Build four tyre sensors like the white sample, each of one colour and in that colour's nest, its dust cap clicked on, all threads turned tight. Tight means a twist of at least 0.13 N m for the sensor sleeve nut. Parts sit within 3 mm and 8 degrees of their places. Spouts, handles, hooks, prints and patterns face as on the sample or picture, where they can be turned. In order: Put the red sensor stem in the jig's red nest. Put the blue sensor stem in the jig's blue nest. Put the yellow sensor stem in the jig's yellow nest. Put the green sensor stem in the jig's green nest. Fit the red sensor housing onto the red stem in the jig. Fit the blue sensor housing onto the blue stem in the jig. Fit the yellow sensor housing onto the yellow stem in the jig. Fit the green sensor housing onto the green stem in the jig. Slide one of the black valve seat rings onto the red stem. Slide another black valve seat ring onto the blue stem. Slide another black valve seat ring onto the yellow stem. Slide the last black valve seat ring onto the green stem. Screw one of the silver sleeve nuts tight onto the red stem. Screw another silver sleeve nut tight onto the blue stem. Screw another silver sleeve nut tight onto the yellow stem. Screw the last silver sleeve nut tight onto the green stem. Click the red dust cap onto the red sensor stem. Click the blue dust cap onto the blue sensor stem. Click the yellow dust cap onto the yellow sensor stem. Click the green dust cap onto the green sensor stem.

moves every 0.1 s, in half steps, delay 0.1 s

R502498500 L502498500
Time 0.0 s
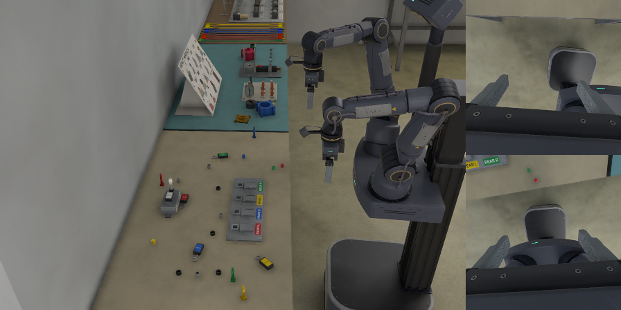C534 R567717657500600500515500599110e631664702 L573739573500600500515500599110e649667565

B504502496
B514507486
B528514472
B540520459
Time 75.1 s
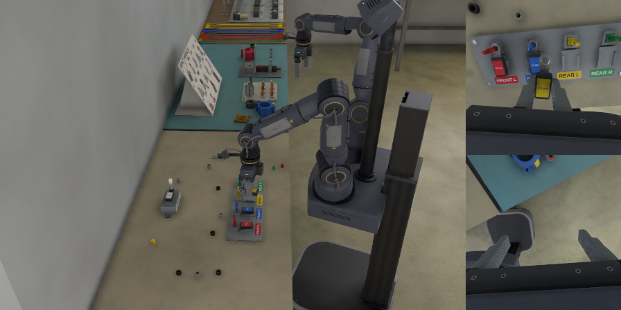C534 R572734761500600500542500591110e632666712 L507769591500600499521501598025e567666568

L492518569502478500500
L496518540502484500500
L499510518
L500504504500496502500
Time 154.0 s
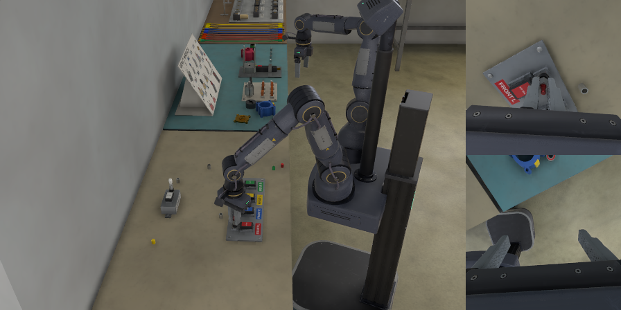C534 R572734761500600500542500591110e632666712 L494784562500600500427500569012e550671568

L502500500500618500500
L502502498500618500500
L502502498500618500500
L502502498500620500500
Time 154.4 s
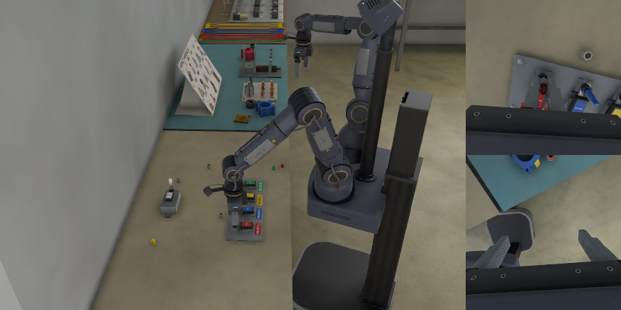C534 R572734761500600500542500591110e632666712 L494784562500600500502500600012e551672566

L502502498500620500500
L502502498500618500500
L502502498498616502500
L502502498498618502500
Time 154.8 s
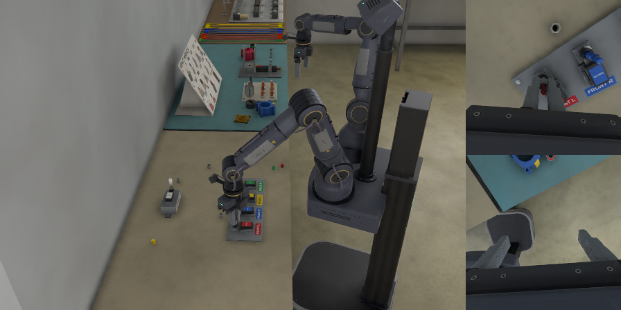C534 R572734761500600500542500591110e632666712 L494784562500600500582500557012e551672564

L502502498500618500500
L502502498500620500500
L502502498500618500500
L502502498498616500500
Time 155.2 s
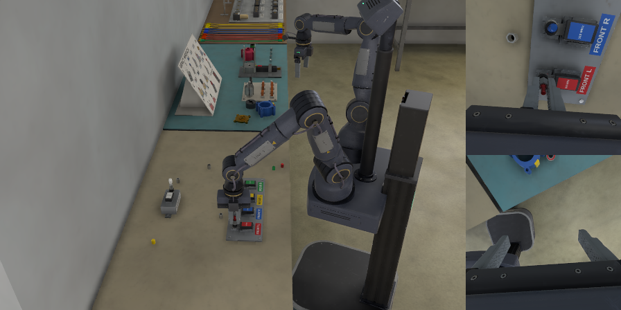C534 R572734761500600500542500591110e632666712 L494784562500600500599500487012e552673563

L502502498500618500500
L502502498500616500500
L502502498500608500500e503506486
L502502500500590502500
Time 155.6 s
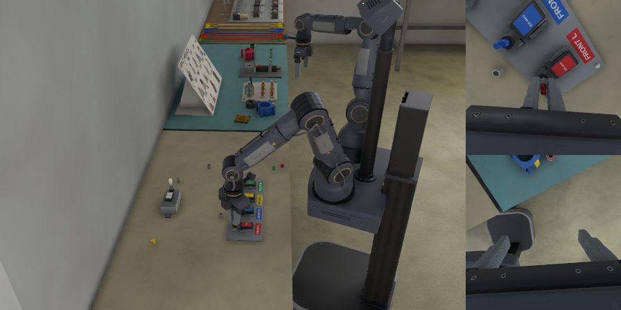C534 R572734761500600500542500591110e632666712 L494784562500600500550500414012e552673560

L502502498500554502500
L502502498500520500500
hold
hold
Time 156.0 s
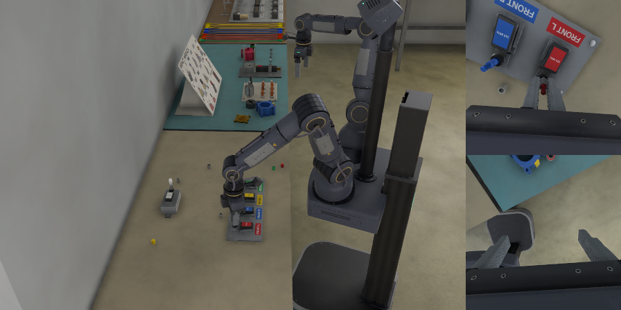C534 R572734761500600500542500591110e632666712 L494784562500600500527500404012e553674559

L502502500500498500510
hold
hold
hold
hold
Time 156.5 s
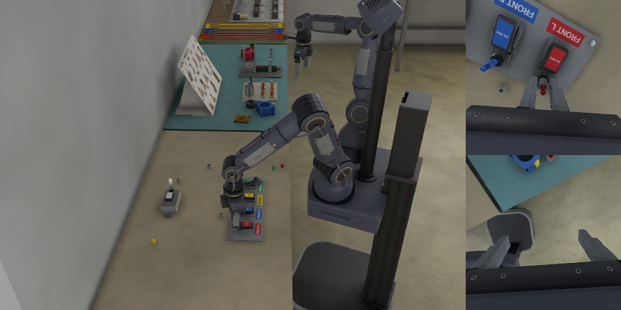C534 R572734761500600500542500591110e632666712 L494784562500600500528500404022e553674559

hold
L502498500500492502500
L502498500500454500500
L502498500500410500500
